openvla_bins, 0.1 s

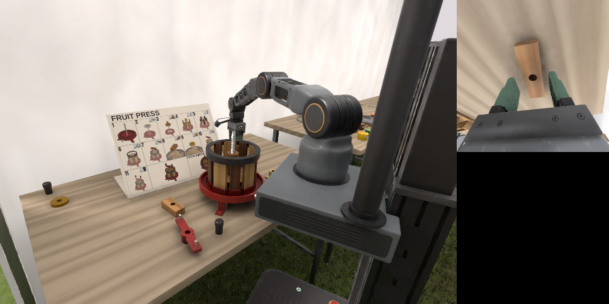R 38 -60 1321, -2 93 37, -45 -34 82, 54. Base. Camera 500, 3 -92 -38

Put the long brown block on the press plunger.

128 132 130 128 128 128 146 128 128 128
